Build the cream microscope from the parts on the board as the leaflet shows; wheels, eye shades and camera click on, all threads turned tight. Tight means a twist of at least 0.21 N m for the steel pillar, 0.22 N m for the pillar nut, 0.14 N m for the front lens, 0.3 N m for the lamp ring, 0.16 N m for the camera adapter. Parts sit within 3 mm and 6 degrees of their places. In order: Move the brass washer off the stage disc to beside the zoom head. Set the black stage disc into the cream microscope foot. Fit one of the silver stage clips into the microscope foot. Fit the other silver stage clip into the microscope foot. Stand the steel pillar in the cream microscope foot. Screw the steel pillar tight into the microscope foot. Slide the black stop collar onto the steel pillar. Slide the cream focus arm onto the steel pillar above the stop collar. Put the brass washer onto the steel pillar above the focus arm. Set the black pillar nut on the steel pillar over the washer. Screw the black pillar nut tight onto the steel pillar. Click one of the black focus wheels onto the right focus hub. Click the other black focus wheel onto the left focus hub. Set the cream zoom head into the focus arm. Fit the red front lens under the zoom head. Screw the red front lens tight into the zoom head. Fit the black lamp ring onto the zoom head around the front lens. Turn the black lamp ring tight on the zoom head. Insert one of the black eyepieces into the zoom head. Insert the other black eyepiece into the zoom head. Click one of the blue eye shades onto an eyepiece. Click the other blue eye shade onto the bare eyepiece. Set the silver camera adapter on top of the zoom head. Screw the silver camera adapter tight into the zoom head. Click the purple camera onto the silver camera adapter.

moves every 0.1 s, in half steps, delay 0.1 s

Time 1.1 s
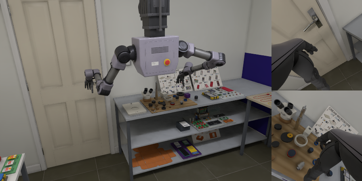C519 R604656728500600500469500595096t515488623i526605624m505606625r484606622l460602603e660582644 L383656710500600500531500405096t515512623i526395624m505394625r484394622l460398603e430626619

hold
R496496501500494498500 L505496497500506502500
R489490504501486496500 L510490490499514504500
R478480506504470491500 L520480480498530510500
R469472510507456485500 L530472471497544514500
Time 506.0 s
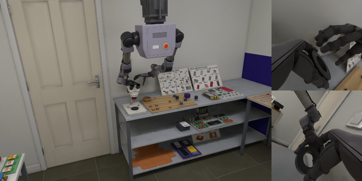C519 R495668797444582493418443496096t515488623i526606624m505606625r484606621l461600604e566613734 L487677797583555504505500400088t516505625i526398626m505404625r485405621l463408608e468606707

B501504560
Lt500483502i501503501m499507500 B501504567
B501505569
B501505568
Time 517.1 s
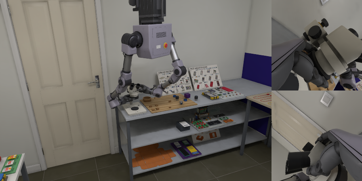C519 R492657715407489465467481593073t515504624i525594625m505590625r488542556l472540551e591611681 L483680712600497505505500400088t514503625i526397625m505403626r485405621l462408608e470620650

Li502504501m499510500
Li502504501m499510500
Li502503501m499510500
Li502502501m499510500
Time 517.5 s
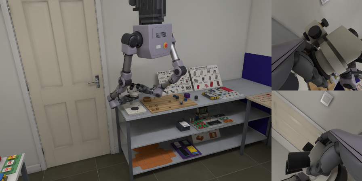C519 R492657715407489465467482593073t515504624i525594625m505590625r488542556l472540551e591611681 L483680712600497505505501400088t515503625i526397625m505403626r485405621l462408608e470620650

Li502502501m499510500
Lt502485501i502504501m499511499
L500498502t502471501i502511503m499515500
L500496502t503457498i501518504m499519499
L500496500502488500500t503457497i501518503m499519498
L501496496502470500500i501518503m499520498r500501500
L504498493500452500500i501517503m499520498
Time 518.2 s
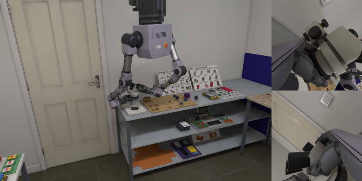C519 R492657715407489465467481593073t515504624i525594625m505591625r488542556l472540551e591611681 L483680712599497512512501401084t514501625i525400626m505403626r485405621l462408608e475622644

L504496491502440500500t505458497i501516503m499520499
L504496493502448500500i501516503m499521499
L503496496500464498500i501517503m499521499
L502498498502474498500i501518503m499522498
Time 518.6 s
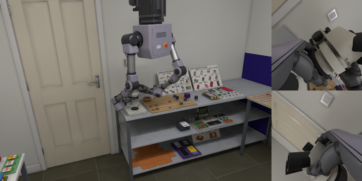C519 R492657715407489465467481593073t515504624i525594625m505590625r488542556l472540551e591611681 L484680711588497547547501412084t514500625i525399626m505402626r485406621l462408608e488622627

L502498498502478500500i501517503m498522498
L502498498500478500500i501517503m498522498
L502496498500476500500i501516503m498521498
L504496499502464500500t506459497i501517503m498522498
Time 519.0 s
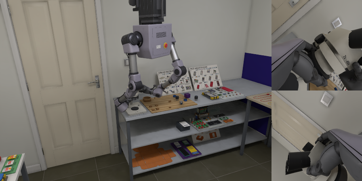C519 R492657715407489465467481593073t515504624i525594625m505591625r488542556l472540551e591611681 L484680711579497561561500421084t514500625i525400626m505402626r485406621l462408608e494621622

L507496497502448500500i501517503m498522498
L511496496502436500500i501517503m498521498
L511496496502436500500i501517503m498521498
L511498498500440500500t507459497i501517503m498522498
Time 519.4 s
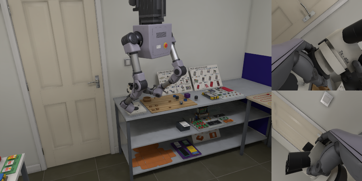C519 R492657715407489465467481593073t515504624i525594625m505591625r488542556l472540551e591611681 L485680711549497587587501451084t514500625i525400626m505402626r485406621l462408608e507618617

L508498500500450500500i501517503m498522499
L504498501500468500500i501517503m498522499
Li501517503m498522498
L498496502502496500500i501516503m498521498
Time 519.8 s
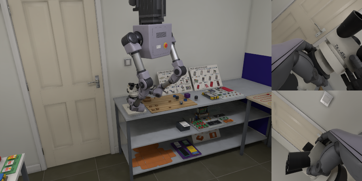C519 R492657715407489465467481593073t515504624i525594625m505591625r488542556l472540551e591611681 L485680711521497598598500479084t514500625i525400626m505402626r485406621l462408608e513616619

Li501516503m498521498
Li501516503m498521498
Li501517503m498521498
L498498502i501517503m498521498
L499500504i501517503m498522498
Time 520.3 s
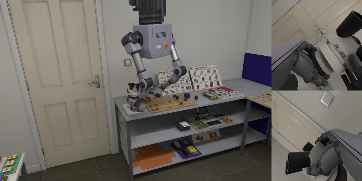C519 R492657715407489465467482593073t515504624i525594625m505591625r488542556l472540551e591611681 L485680710520496598598500480084t514500625i525400626m505402626r485406621l462408608e512616619

L499502504i501516503m498521498
Li501516503m498521499
L498502502i501516503m498521499
Li501516503m498521499
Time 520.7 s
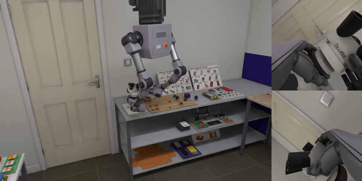C519 R492657715407489465467482593073t515504624i525594625m505591625r488542556l472540551e591611681 L485680710520496598598501480084t516500625i525399626m505402626r485406621l462408608e512617620

Li501516503m498521498
Li501516503m498521498
Lt504463498i501515503m499518499
L498500500498502500500t502483501i501507502m499509500l500499500
L495500495498504500500t500501500i500501500m500500501
L495500493498506500500i500501500m500499500r500499500
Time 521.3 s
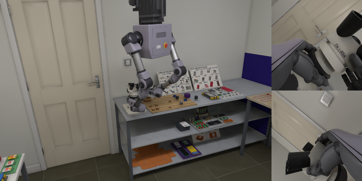C519 R492657715407489465467482593073t515504624i525594625m505590625r488542556l472540551e591611681 L485680710521497598598501479086t516501625i526398626m505402626r485406621l462408608e512617619

L497502493498506500500i500501500
L493502493498526500500t501498501i500499500m500498500r500498500l500499500
L485500495498554500500t501498501i500497499m500497500r500497500l500498499
L475498503498580502500t500503500i500496499m500494500r499494500l499495498
